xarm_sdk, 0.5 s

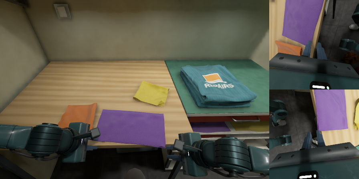R 330 -128 826, 39 43 -81, 90 0 43, 18. L 362 152 829, 41 -27 -87, -90 0 -43, 20. Base. Head 0 40. Camera 114 0 1298, 77 0 -64, 0 -100 0
right.set_servo_cartesian([329.6, -127.8, 825.7, 151.8, -23.0, 101.6])
right.set_gripper_position(139)
left.set_servo_cartesian([362.1, 151.7, 829.5, -153.6, -14.2, -97.2])
left.set_gripper_position(158)
base.move(0.0, 0.0, 0.0)
head.move(0.0, 40.0)

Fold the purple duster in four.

right.set_servo_cartesian([333.4, -125.5, 822.3, 151.6, -21.4, 101.2])
right.set_gripper_position(256)
left.set_servo_cartesian([370.5, 148.6, 849.3, -158.9, -15.2, -93.0])
left.set_gripper_position(181)
base.move(-0.2, -0.1, 0.0)
head.move(0.0, 39.9)
